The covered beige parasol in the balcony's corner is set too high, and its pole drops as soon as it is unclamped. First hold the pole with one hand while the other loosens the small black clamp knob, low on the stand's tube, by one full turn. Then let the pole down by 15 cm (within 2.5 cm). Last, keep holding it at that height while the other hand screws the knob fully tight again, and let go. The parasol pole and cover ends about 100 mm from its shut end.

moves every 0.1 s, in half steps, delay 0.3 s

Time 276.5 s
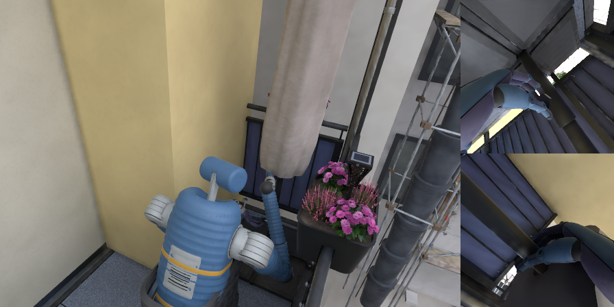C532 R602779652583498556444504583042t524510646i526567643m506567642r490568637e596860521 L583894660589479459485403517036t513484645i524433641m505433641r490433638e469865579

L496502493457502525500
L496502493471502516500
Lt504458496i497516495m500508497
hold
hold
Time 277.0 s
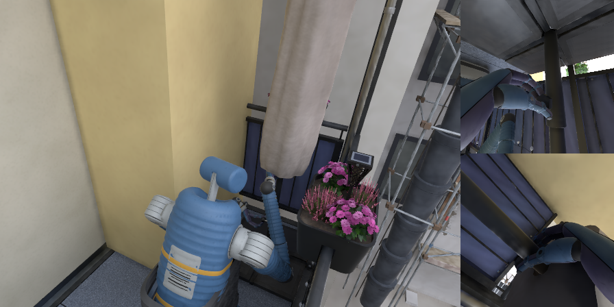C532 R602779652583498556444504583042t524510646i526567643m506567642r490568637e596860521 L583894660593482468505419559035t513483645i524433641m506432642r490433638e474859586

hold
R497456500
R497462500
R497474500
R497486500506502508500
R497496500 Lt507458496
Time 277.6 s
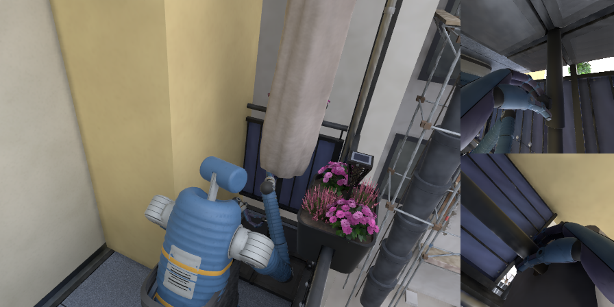C532 R602779652583497556444504583042t524511646i526567643m506567642r490568637e596860521 L584894661593483468507423563035t511483645i523433641m505433642r490433638e475858587

R497504500
R497510500
R497514500
R497516500504502507500
R497516500
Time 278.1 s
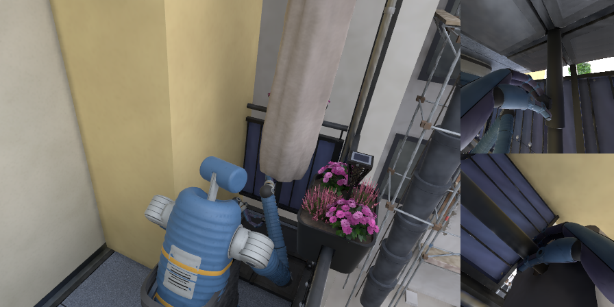C532 R602787652583497556444504583042t524511646i526567643m506567642r490568637e594864515 L584894660593483468507423563035t511483644i523433641m505433642r490433638e475858587

R497514500
R496510502
R496504502 Lt508457496
R497498500
R497486500
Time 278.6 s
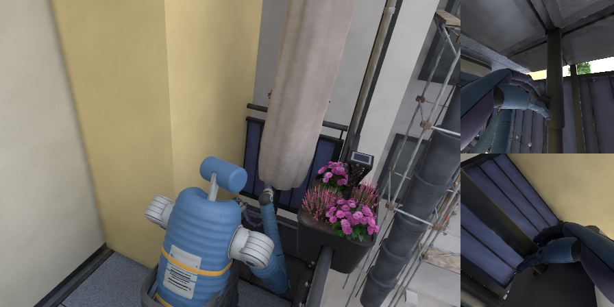C532 R602803652583497556444505583042t524511646i526568643m506567643r490569637e590869505 L584894660593483468507423563035t511483644i523433641m505433642r490433638e475858587

R496474502
R496462502
hold
hold
hold
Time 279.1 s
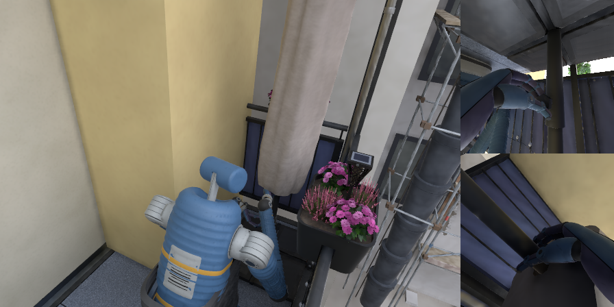C532 R602814652583497556444505583042t524511646i526568643m506568643r490569637e587872500 L584894661593483468507423563035t512483644i523433642m505432642r490433638e475858587

L497504492518500492500
L497504494546500478500t509458497i497516494m500509496
L498506496564500467500
L500506497570500464500t501458496m501508496
L500504497571500463500t497458496
L500504500573500464500t499458496
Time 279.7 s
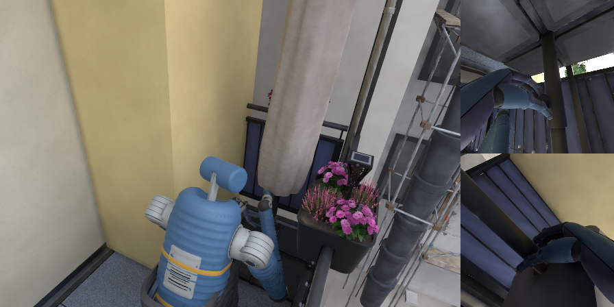C532 R602814652583497556444505583042t524511646i526568643m506568643r490569637e587872499 L583894660592481466501413550036t516483644i522432642m505433642r490433638e473860584

L500502500574500463500
L500502500574500463500
L500500500574500463500
L501500499573498461500
R497452500 L501498499573498461500
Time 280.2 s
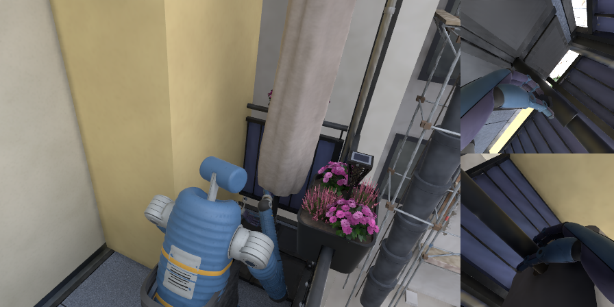C532 R602814652583497556444505583042t524511646i526568643m506568643r490569637e587872499 L583894660585479452470405488036t517484645i521432641m505433642r490433638e468867576

L501498499571498463500
L501496501573498461500
L501496501573498461500
R496452502 L501494501574498463500
L501492499574498463500
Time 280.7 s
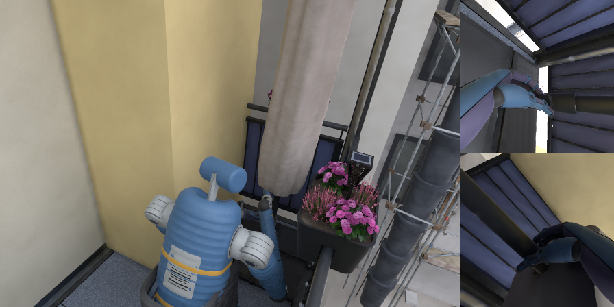C532 R602814652583497556444505583042t524511646i526568643m506568643r490569637e587872499 L583895660579488440444446437035t519482645i521431641m505432642r490433638e468870569

L501492499573498461500
L501492499573500459500t499461497i499520494m500510496
L501490499574500460500
L501490496573500461500
L501488496573500461500
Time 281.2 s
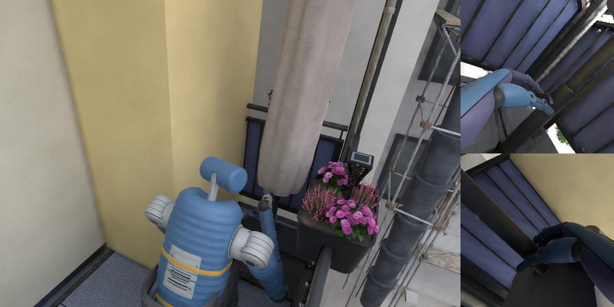C532 R602814652583497556444505583042t524511646i526568643m506568643r490569637e587872499 L583895660578504438438515423035t519480645i521429641m505431642r490433638e474867569

L501488496574500460500
L500488494564500464500t499464496i500523493m501512495
L500488494538500478500
hold
hold
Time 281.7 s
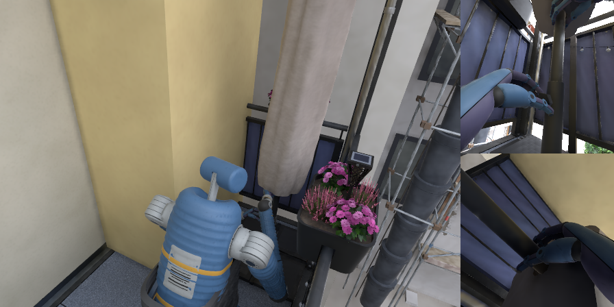C532 R602814652583497556444505583042t524511646i526568643m506568643r490569637e587872499 L583896660582517445454577455035t519479646i521428642m505430642r490433638e480859580

L500490494503502497500t500467497i499520494m500511495
Lt500485500i499509498m500505498
Lt500500501i500500501m501500500
Lt500501500i500499500m500499500r500499500
L500490494m500499500
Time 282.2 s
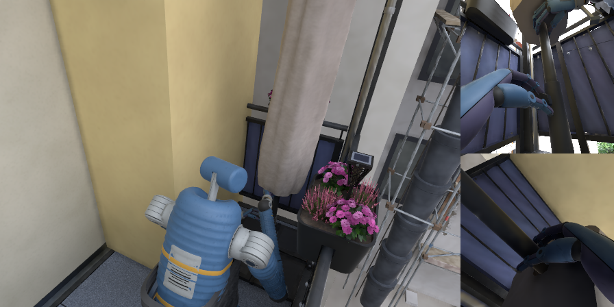C532 R602814652583497556444505583042t524511646i526568643m506568643r490569637e587872499 L583896660583518448461587468035t518480645i522429642m505430642r490433638e481856585

Lt500499500i500499500m500499500r500498500
Lt500501500i500498500m500498500r500497500
Lt500506500i500494500m500494500r500493500
Lt498511499i501493500m501493500r500492500
Lt497510499i501496500m501496500
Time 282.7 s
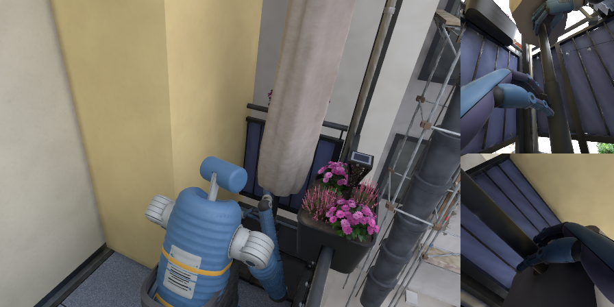C532 R602814652583497556444505583042t524511646i526568643m506568643r490569637e587872499 L583895660583518448462587469040t518483645i522426642m505428643r490432638e481856585

L499492499500500500500t498505499i501500500m501501499r500498500
L499492499480500512500i500502500
L500492500453500527500t499499500i500502500m500502500
L500494500434500534500i500502500
L499494501430498536500i500503500
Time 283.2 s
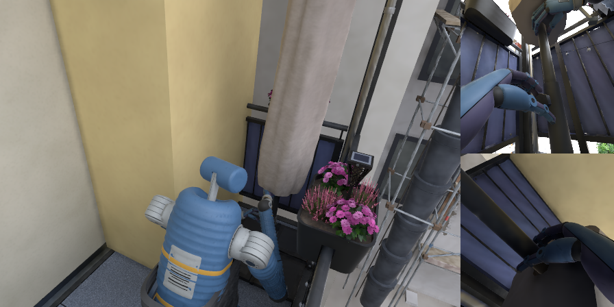C532 R602814652583497556444505583042t524511646i526568643m506568643r490569637e587872499 L584895660583518447461586468057t516494644i523421642m506423642r490424638e481856585

L497496500429498537500
L499496499429500537500
L497494500430500536500
L499494499430498536500
L499496499430498536500
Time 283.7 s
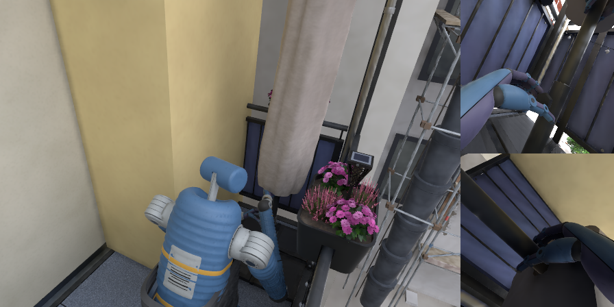C532 R602814652583497556444505583042t524511646i526568643m506568643r490569637e587872499 L583896660579508439440536428054t515493644i523424642m506424642r490424638e478864573

L499494499432500537500
L497494500430500538500
L499494499429500537500
L499494499430500536500
L497494497432500537500
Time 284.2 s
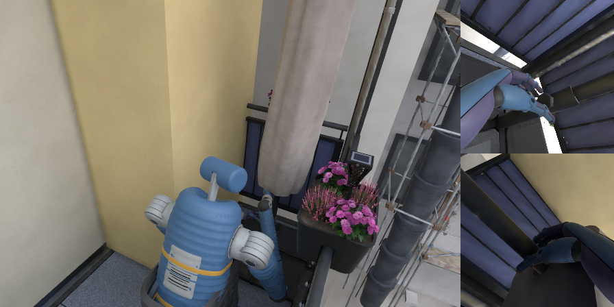C532 R602814652583497556444505583042t524511646i526568643m506568643r490569637e587872499 L583896660578494438439473425053t515493644i523424642m506424642r490424638e471869568

L497492497430500538500
L497494497430500538500
L497494497429500537500
L497492497430500536500
L497492497432500537500
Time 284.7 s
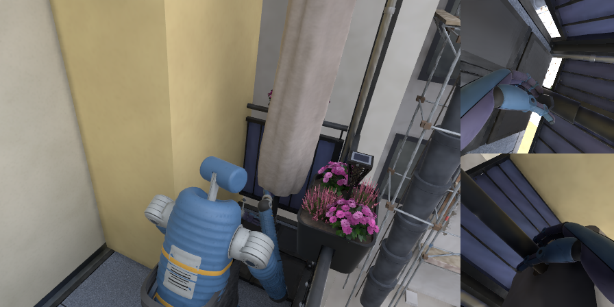C532 R602814652583497556444505583042t524511646i526568643m506568643r490569637e587872499 L583895660583481448462413470053t515493644i523424642m506424642r490424638e467869572

L498492496432502537500
L500490497430502536500
L500490497430500536500
L497490497441500533500
L499490499469502518500
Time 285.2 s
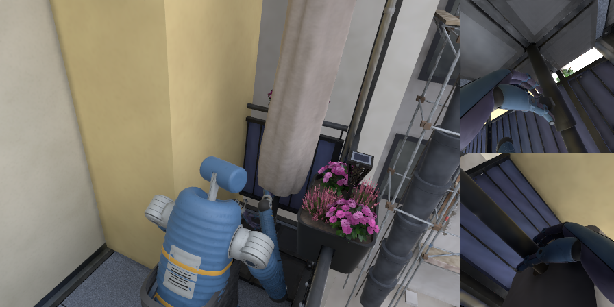C532 R602814652583497556444505583042t524511646i526568643m506568643r490569637e587872499 L583896660590480462493406533054t515493644i523424642m506424642r490424638e470863580

hold
L500492497500500500500
L499492499
hold
Lt500501500i500503500m500503500r500503500
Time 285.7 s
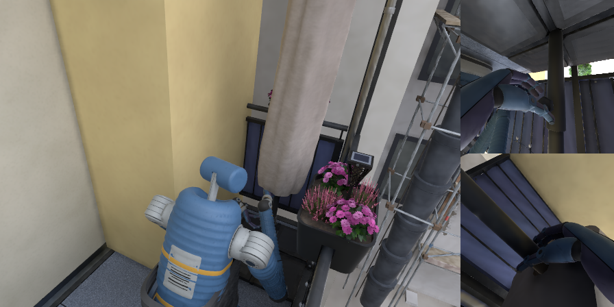C532 R602815652583497556444505583042t524511646i526568643m506568643r490569637e587872499 L583896660593484468509423563054t515493644i523424642m506424642r490424638e475858587

Li500505500m500505500r500505500
Li500505500m500505500r500505500
Li500505500m500505500r500505500
Li500505500m500505500r500505500
Lt500501500i500505500m500505500r500505500
